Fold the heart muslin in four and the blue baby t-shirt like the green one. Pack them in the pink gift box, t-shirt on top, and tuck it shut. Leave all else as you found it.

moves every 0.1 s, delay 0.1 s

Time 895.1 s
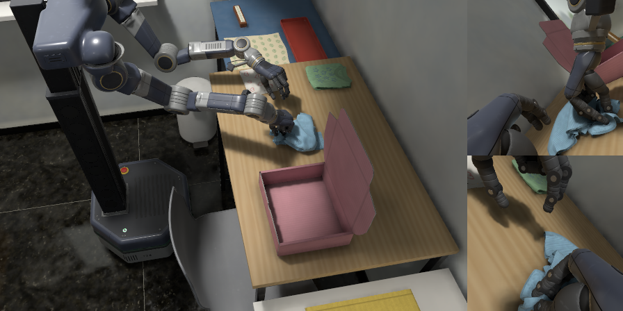C551 R537779506502600501585498553000t514537625i524548625m506552625r490540559l479539553e447748517 L538762538542579454447562558052t515487624i523420626m506419626r490460566l478461560e429751581

Rl500501499
Rr500501499l500501499
hold
Rr500501499l500501499
Rr499501499
hold
Rr499501499
hold
Rr500501500
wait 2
R498498499
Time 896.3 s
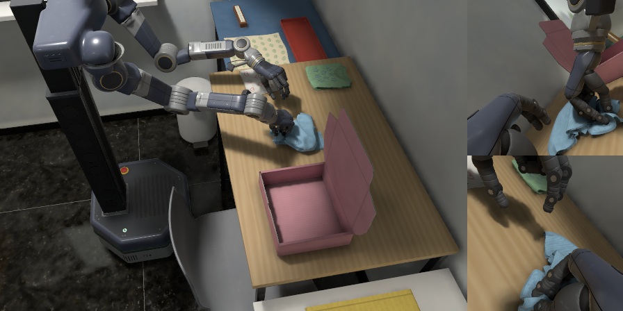C551 R537779506502600501585498553000t514537625i524548625m506552625r490543556l478542551e447748517 L538762538542579454447562558052t515487624i523420626m506419626r490460566l478461560e429751581

R496494499
R495489499
R495486499
R495487499
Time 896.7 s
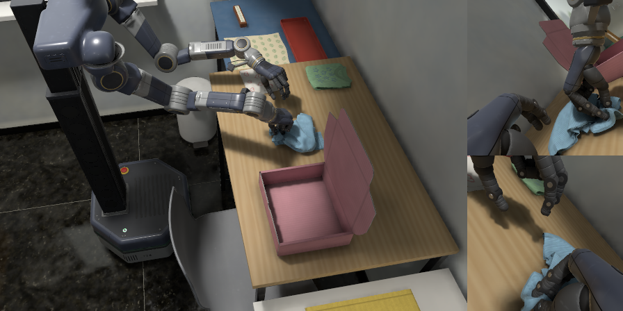C551 R536776506502600501585498553000t514537625i524548625m506552625r490543556l478542551e447748517 L538762538542579454447562558052t515487624i523420626m506419626r490460566l478461560e429751581

R496490499
hold
R499497500
hold
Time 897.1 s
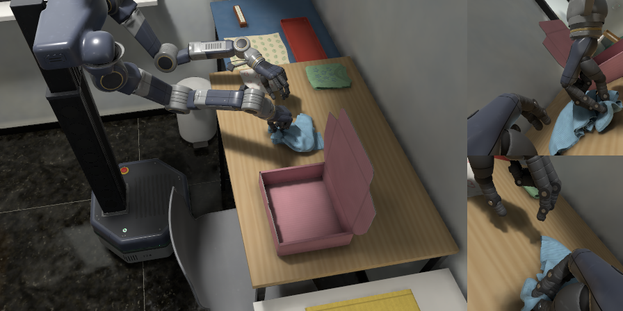C551 R535773505502600501585498553000t514537625i524548625m506552625r490543556l478542551e447747517 L538762538542579454447562558052t515487624i523420626m506419626r490460566l478461560e429751581

R499499500
R499498500 L498499501
R498492499501500498500 L496498503498498502500
R497484499502500496500 L495496506495495504500
R495476499503501495500 L493494508491493505500
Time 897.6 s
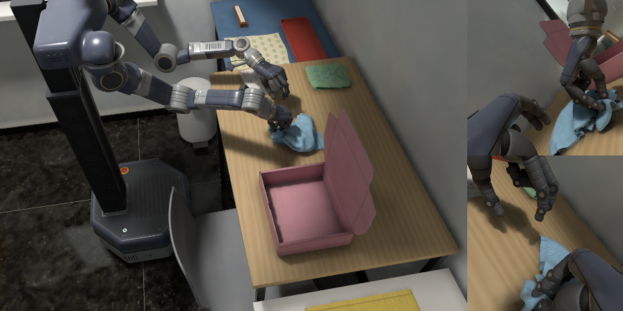C551 R535771505503600501585497553000t514537625i524548625m506552625r490543556l478542551e448747517 L538762538541579454446562557052t515487624i523420626m506419626r490460566l478461560e428752581

R495471498503501494500 L491494510490491505500
R495469498504501493500e503495505 L490493511489490506500
R495469497504501493500e503494505 L490493511489490506500
R495469497504501493500e504495503 L491494511489490506500
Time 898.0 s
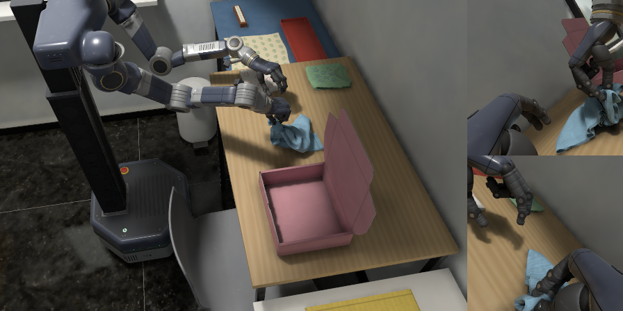C551 R534760504512599506585487551000t514537625i524548625m506552625r490543556l478542551e448746518 L534760542542575448434564540052t515487624i523420626m506419626r490460566l478461560e422756581

R495469497504502493500e504495503 L491494511490490506500
R494470497505502492500e503496503 L491494510490490507500
R494470497505502491500e503496503 L490493510489491506500
R494470497504502491500e503496503 L490493509489491506500
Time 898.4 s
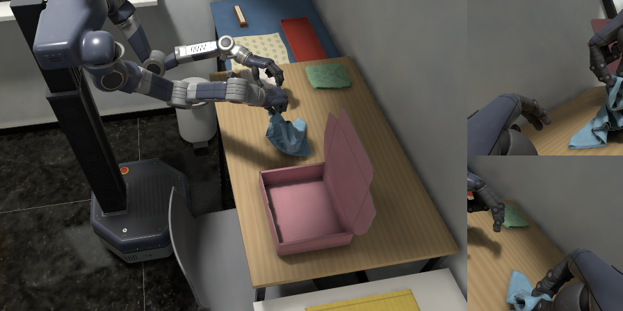C551 R532746503523596513584474548000t513537625i524548625m506552625r490543556l478542551e449744520 L531757546543570443424562519052t515487624i523420626m506419626r490460566l478461560e415759581

R494469498504502491500e503495503 L489493508489490506500
R494469498505502491500e502495503 L488494507489490506500
R493470497505502491500e502495504 L487494506489491506500
R493470497504502490500e503495504 L487494505489491506500
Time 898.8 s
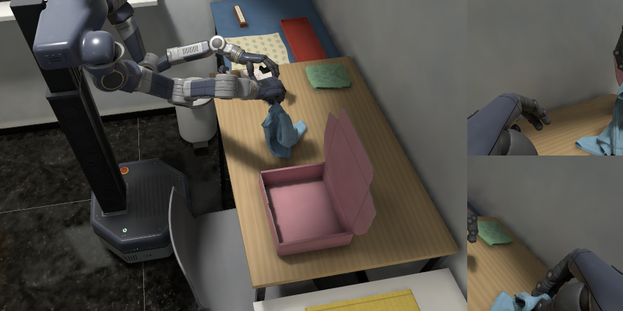C551 R531733502536591518581459543000t513538625i524548625m506552625r490543556l478542551e450742521 L526754550546564438418556497052t515487624i523420626m506419626r490460566l478461560e408762580

R494470497504502490500 L486494504489491506500
R494470497505503491500 L485494503488491506500
R494470497505503491500 L485493502488491506500
R493470497504502490500 L484494501488491506500
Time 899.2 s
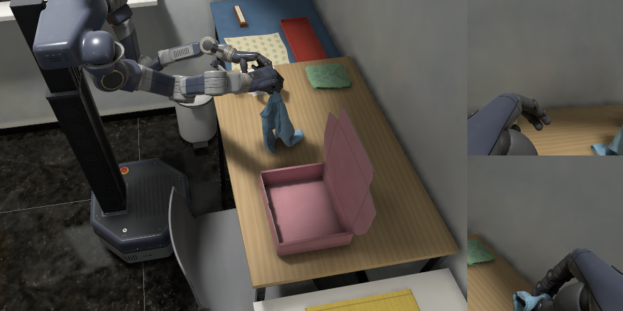C551 R529720501550584523575445536000t513538624i524548625m506552625r490543556l478542551e451740523 L521751551550557434415547476052t515487624i523420626m506419626r490460566l478461560e401764580

R493471497504502490500 L483494501488491505500
R493471497504503490500e503492506 L483494501488491505500
R493470498504503489500e502492508 L484493501488491506500
R493470498504503489500e502493506 L484493501488491506500
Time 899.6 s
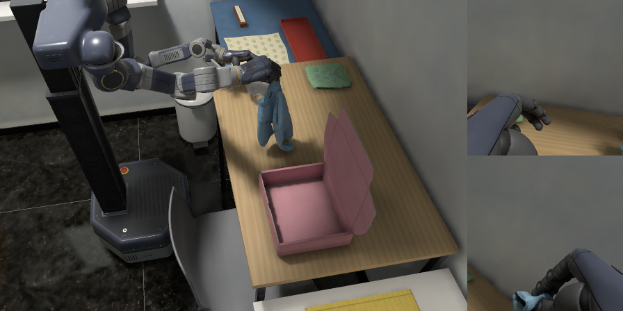C551 R527707499562574526568433530000t513538624i524548625m506553626r490543556l478542551e453737525 L514749551555549432416534457052t515487624i523420626m506419626r490460566l478461560e393766581

R493471497504503490500e502494504 L483494500488491506500
R493471496504503490500e503493504 L483494500488491506500
R493471497504503489500e502493505 L484494500488491506500
R493471497504503489500e502493505 L484494501488491505500
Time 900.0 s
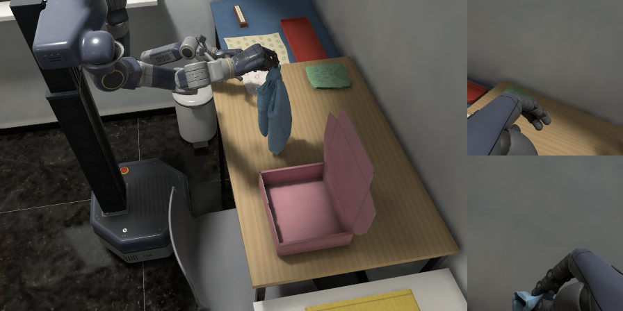C551 R525693498574562527557421522000t513538624i524549625m506553626r490543556l478542551e454734527 L507746552560541432421518441052t515487624i523420626m506419626r490460566l478461560e387767582

R494472498504503490500t508543475e501493505 L484494501489491505500
R495478499503502492500e501495504 L487495501491493504500
R496487499501501495500 L492496500494496503500
R498494499 L496498500
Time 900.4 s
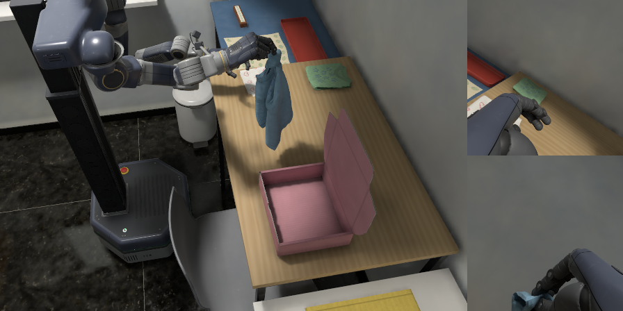C551 R523682497583549528546413515000t513538624i525549625m506553626r490543556l478542551e454731529 L502743552566535434429503430052t515487624i523420626m506419626r490460566l478461560e383767585

R499498499500500499500
hold
hold
hold
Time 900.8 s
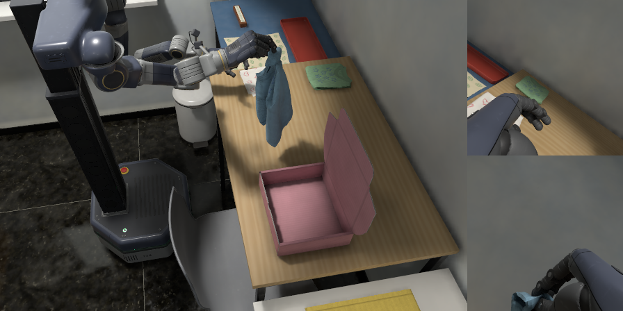C551 R523680497584547527544412515000t513538624i525549625m506553626r490543556l478542551e455731529 L501743552567534434429500429052t515487624i523420626m506419626r490460566l478461560e383767584

hold
L499500499
hold
L498500499
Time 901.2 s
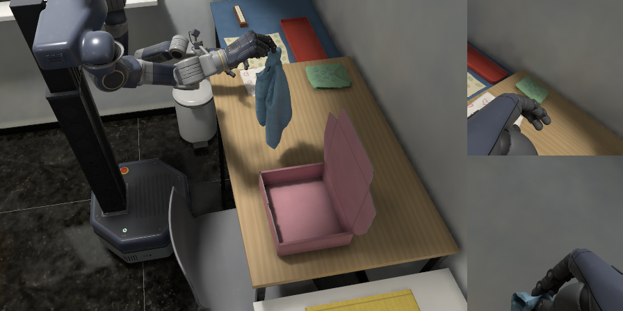C551 R523680497584547527544412515000t513538624i525549625m506553626r490543556l478542551e455731529 L501743552567534434429500429052t515487624i523420626m506419626r490460566l478461560e383767584

L498500500
hold
hold
hold
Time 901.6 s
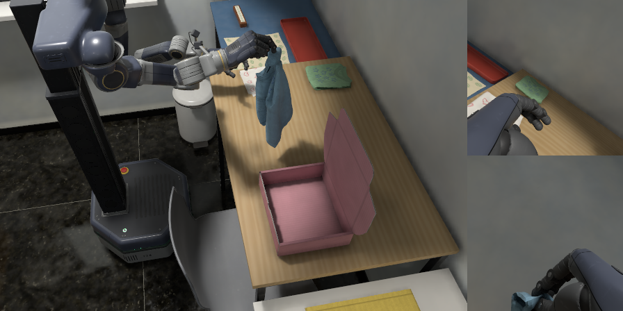C551 R523680497584547527544412515000t513538624i525549625m506553626r490543556l478542551e455731529 L501743552566534434429500429052t515487624i523420626m506419626r490460566l478461560e383767585

hold
hold
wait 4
L501497497499503499500
L503495494497507499500
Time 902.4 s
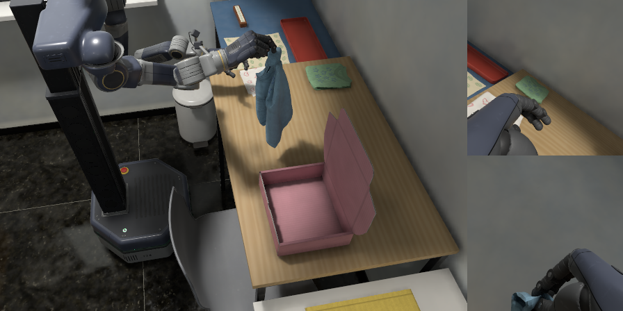C551 R523680497584547527544412515000t513538624i525549625m506553626r490543556l478542551e455731529 L501743552567534434429500429052t515487624i523420626m506419626r490460566l478461560e383767585

L504493492496511498500
L505491491496513497500
L506489491495513497500
L506489490495514497500
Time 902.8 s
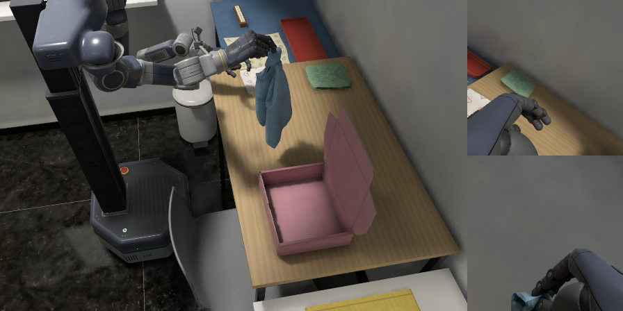C551 R523680497584547527544412515000t513538624i525549625m506553626r490543556l478542551e455731529 L503740548557529423420499440052t515487624i523420626m506419626r490460566l478461560e386767582

L506490489495514497500
L505489489495514497500e517495487
L505489489495514497500
L505490490495513497500
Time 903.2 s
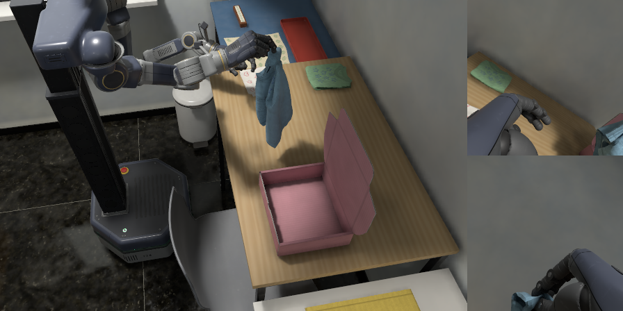C551 R523680497584547527544412515000t513538624i525549625m506553626r490543556l478542551e455731529 L505735543540521411409499458052t515487624i523420626m506419626r490460566l478461560e393765578

L504493492496510498500
L502495495498507498500
L500497498499503499500
hold
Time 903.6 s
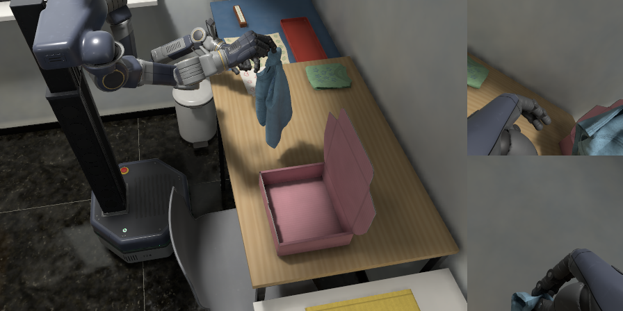C551 R523680497584547527544412515000t513538624i525549625m506553626r490543556l478542551e455731529 L507732539527514405404500473052t515487624i523420626m506419626r490460566l478461560e399763575

hold
Re499507495
Re498518483
R499499500e497525473
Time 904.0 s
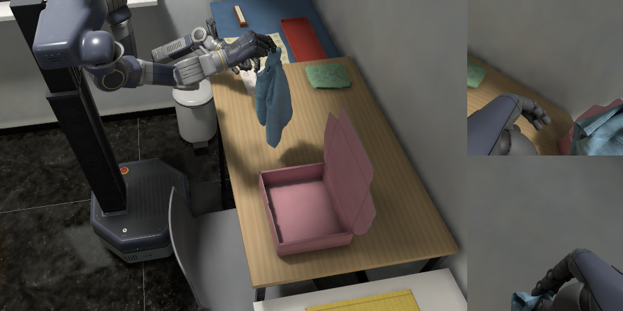C551 R523680497584547527544412515000t513538624i525549625m506553626r490543556l478542551e455732528 L507732539526514405404500474052t515487624i523420626m506419626r490460566l478461560e399763574

Re496525470
Re495523469
Re494520469
Re494518470
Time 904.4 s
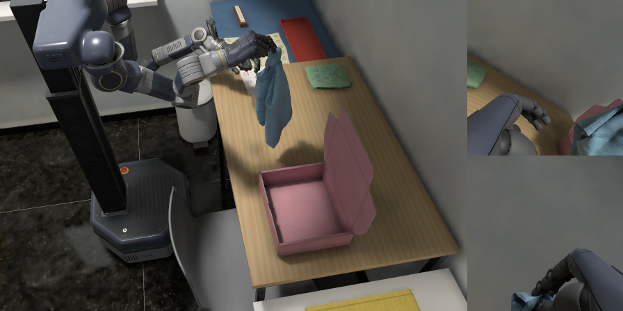C551 R523680497584547527545412515000t513538624i525549625m506553626r490543556l478542551e453742515 L507732539526514405404500473052t515487624i523420626m506419626r490460566l478461560e399763574

Re495512477
hold
hold
hold
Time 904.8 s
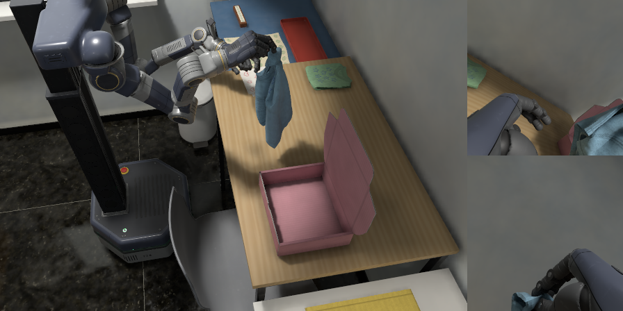C551 R523680496584547527545412515000t513538624i525549625m506553626r490543556l478542551e452747506 L507732539526514405404500473052t515487624i523420626m506419626r490460566l478461560e399763574

hold
hold
hold
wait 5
L500497496500496500500t500498500i500502500m500502500
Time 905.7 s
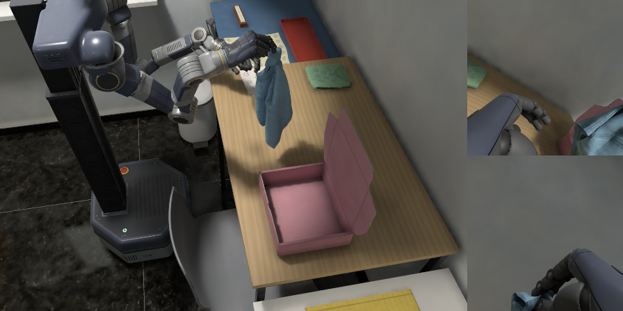C551 R523680497584547527544412515000t513538624i525549625m506553626r490543556l478542551e452747506 L507732539526514405404500473052t515487624i523420626m506419626r490460566l478461560e399763574

R498499501 L501495490500492500500t500495500i500505500m500505500
L501492485500489500500t500496500i500502500m500502500
L501490482500486500500t501482497i500508499m500508498r500499498l501499498
L501489481500485500500t500496499i500503499m500503499r500499500l501500500
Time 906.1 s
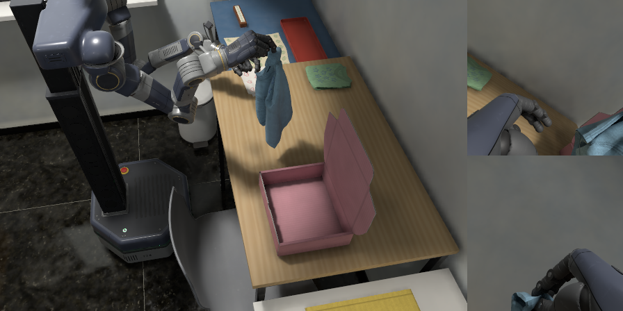C551 R523680497584547527544412515000t513538624i525549625m506553626r490543556l478542551e452747506 L509730534538514409408500461045t515483624i523423626m506423626r490460566l478461560e397763573

L502489481500485499500t501485497i499510498m500510498r500500498l500500498
L503490481500484500500t499507502i500498501m500498501r500500501l500500501
L503490481500484500500
L502490481500484500500i501495501
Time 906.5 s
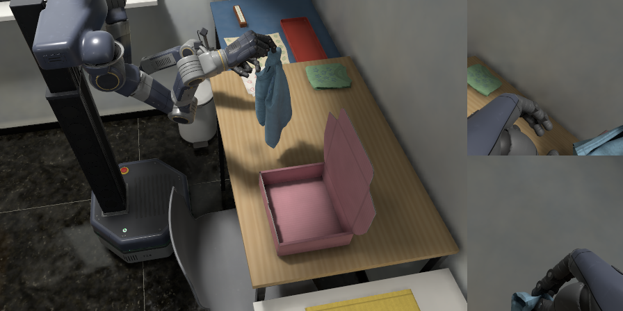C551 R523680497584547527545412515000t513538624i525549625m506553626r490543556l478542551e452747506 L511725526558514420419500441031t516475624i523428625m506428625r490460565l479461559e393759561

L503491481500485500500t500504500e480460444
L505493481500487500500e483453446
L508495482501489500500e489449453
L512498482501493500500
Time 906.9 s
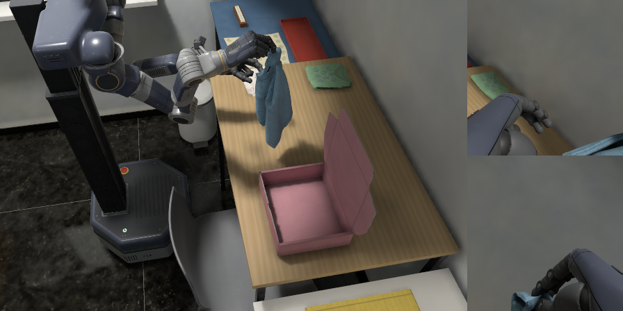C551 R523680496584547527544412515000t513538624i525549625m506553626r490543556l478542551e452747506 L514722518573513433433499426041t515481624i524425625m506425625r490459566l479461560e385744539

L515501483
L513501489
L508501495
L503500498
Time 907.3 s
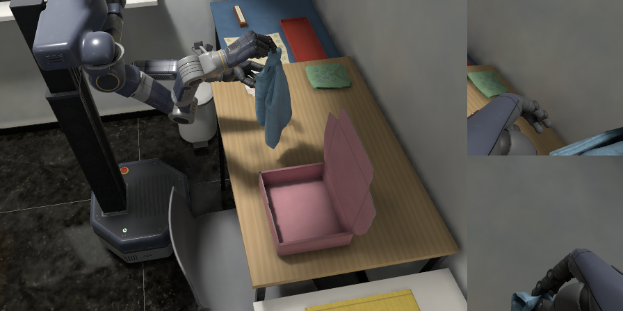C551 R523680497584547527545412515000t513538624i525549625m506553626r490543556l478542551e452747506 L520722511576514436436500423041t515481624i524425625m506425625r490459566l479461560e387730529

hold
hold
hold
hold
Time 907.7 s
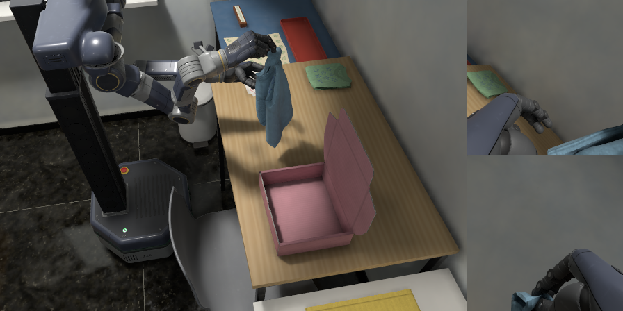C551 R523680497584547527544412515000t513538624i525549625m506553626r490543556l478542551e452747506 L521722511576514437436500423041t515481624i524425625m506425625r490459566l479461560e389730529

R499499501
L499499502
L499499503
hold
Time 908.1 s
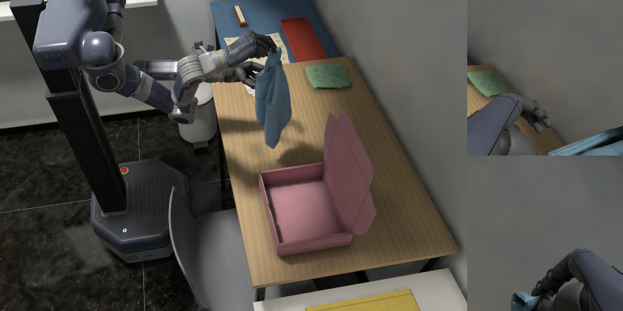C551 R523680497584547527545412515000t513538624i525549625m506553626r490543556l478542551e452747506 L521722511576514437436500423041t515481624i524425625m506425625r490459566l479461560e389730529

hold
hold
hold
L503500497
L507500493
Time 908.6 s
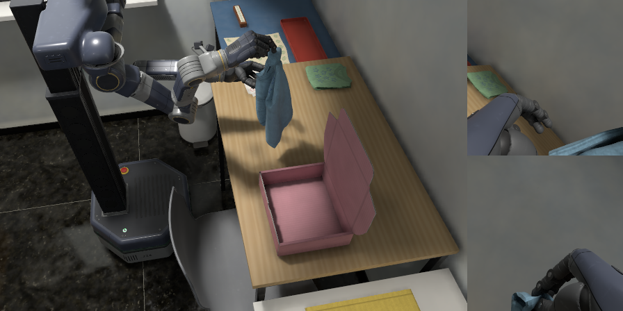C551 R523680497584547527545412515000t513538624i525549625m506553626r490543556l478542551e452747506 L521722511576514437436500423041t515481624i524425625m506425625r490459566l479461560e389730529

L510501492
L511502492
L509501492
L507500493
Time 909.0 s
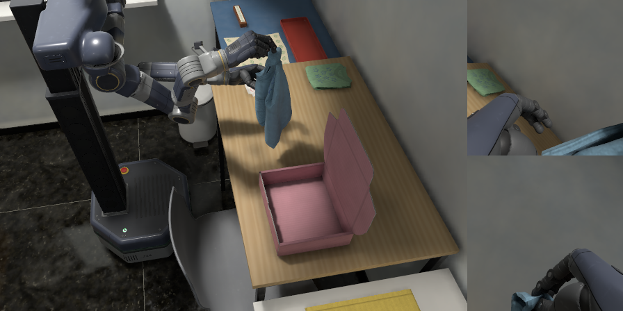C551 R523680497584547527545412515000t513538624i525549625m506553626r490543556l478542551e452747506 L526723507576514437436500423041t515481624i524425625m506425625r490459566l479461560e394730530

L504500495
L502500497
hold
hold
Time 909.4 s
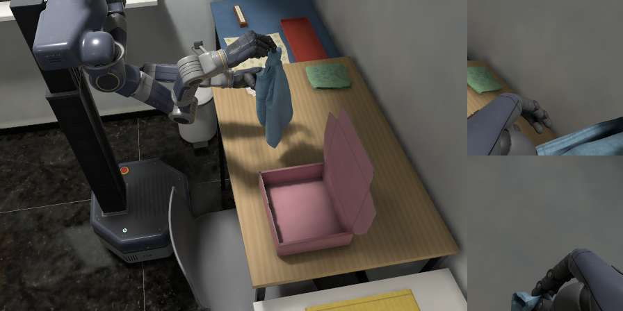C551 R523680497584547527545412515000t513538624i525549625m506553626r490543556l478542551e452747506 L529724505576514437436500423041t515481624i524425625m506425625r490459566l479461560e397732531

L499499501
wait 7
Lt500494500i500505500m500505500
L498499502e500496498
Li500505500m500505500
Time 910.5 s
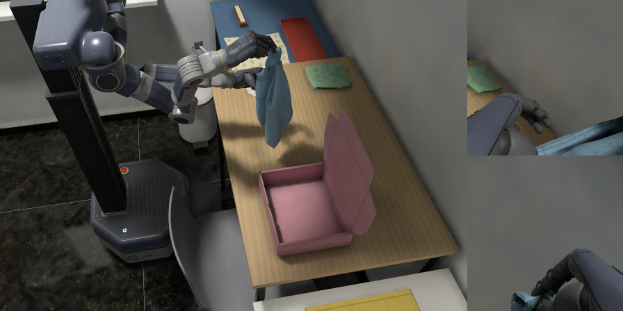C551 R523680497584547527545412515000t513538624i525549625m506553626r490543556l478542551e452747506 L529724505576514437436500423039t515480624i524426626m506426625r490459566l479461560e398732531

Lt500496500i500506500m500505500
Lt500496500i500505500m500505500
Lt500496500i500506500m500505500
Lt500496500i500506500m500505500
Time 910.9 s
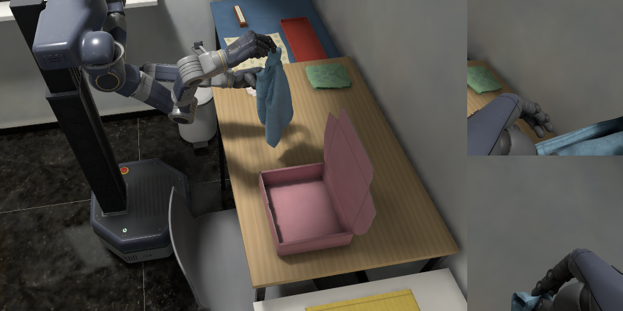C551 R523680497584547527545412515000t513538624i525549625m506553626r490543556l478542551e452747506 L529724505576514437436500423026t515474624i524434626m506433625r490459566l479461560e397731531

Lt500496500i500506500m500505500
Lt500496500i500506500m500505500
Lt500496500i500506500m500505500
Lt500495500i500506500m500505500
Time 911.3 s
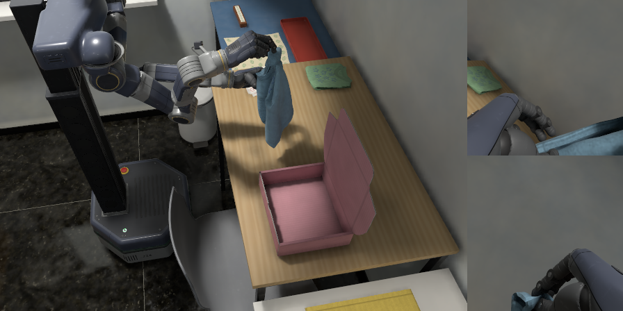C551 R523680497584547527545412515000t513538624i525549625m506553626r490543556l478542551e452747506 L529724505576514437436500423014t515469624i524441626m506439625r490459566l479461560e397731531

Lt500495500i500506500m500505500
Lt500495500i500506500m500505500
Lt500495500i500507499m500505500
Lt499495500m500505500
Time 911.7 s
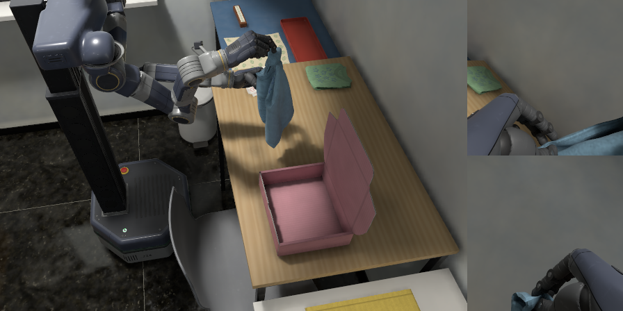C551 R523680497584547527545412515000t513538624i525549625m506553626r490543556l478542551e452747506 L529724505576514437436500423002t516464625i524448626m506445626r490459566l479461560e397731531

Lt500494500m500506500
Lt500492499m500505499
Lt501491498i498504499m500503498
Lt503474489i495511495m499511493r500500498l500500498
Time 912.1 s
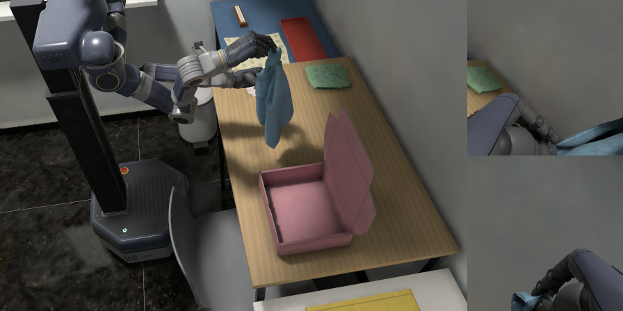C551 R523680497584547527545412515000t513538624i525549625m506553626r490543556l478542551e452747506 L529724505576514437436500423000t514462626i525451625m506449627r490459566l479461560e397731531

Lt505460479i493518491m498519488r500500497
Lt507455473i492523488m497522485l501500497
Lr500500497
L498499502t508457474r500500497l501499497
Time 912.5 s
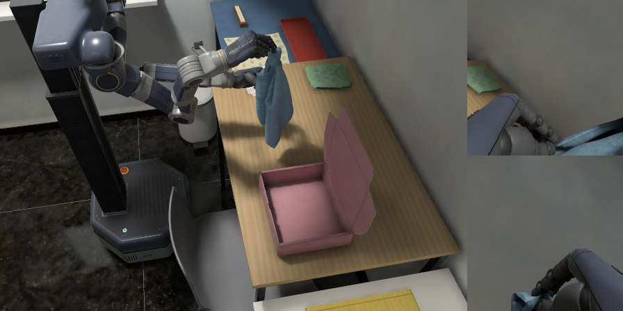C551 R523680497584547527545412515000t513538624i525549625m506553626r490543556l478542551e452747506 L529724505576514437436500423000t513459625i523452625m506449626r490460564l479461557e397731531

L497498502i492519489
Lr500500497l500500498
Ll500500498
Li492518490r500500497l500500498
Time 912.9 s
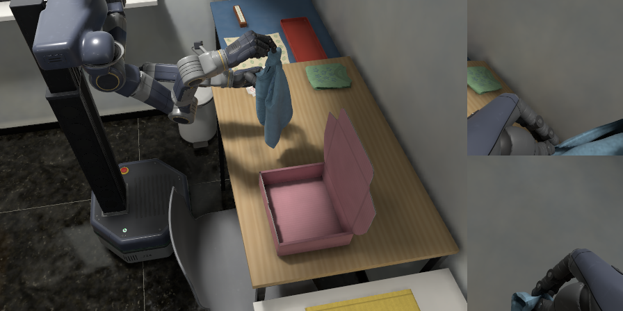C551 R523680497584547527545412515000t513538624i525549625m506553626r490543556l478542551e452747506 L528723505576514437436500423000t513459625i524454624m506450626r490460560l479460554e397730531

Ll500499498
Lr499499498
Ll500499499
Ll500499499
Lr500499499
hold
Lr500498499
hold
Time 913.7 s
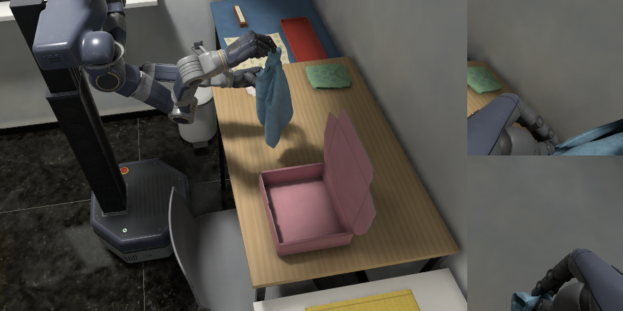C551 R523680497584547527545412515000t513538624i525549625m506553626r490543556l478542551e452747506 L528723505576514437436500423000t513459625i524454624m506450626r490457556l478458551e397730531

hold
L497498506
L494497511501501501500
L492496515e491488492
L491495517501501501500e493499498
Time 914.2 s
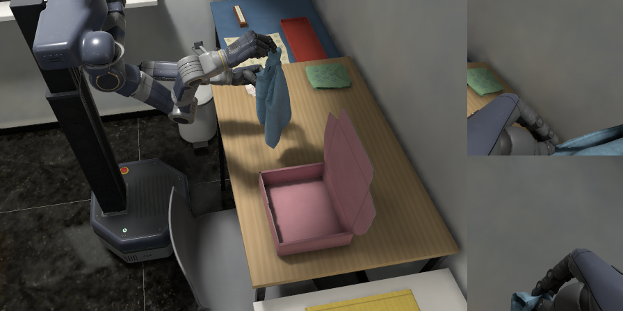C551 R523680497584547527545412515000t513538624i525549625m506553626r490543556l478542551e452747506 L527723508575515436435500424000t513459625i524454624m506450626r490457556l478458551e395728529

L491495519501501501500
L492495518501502501500
L494496514
L495497509
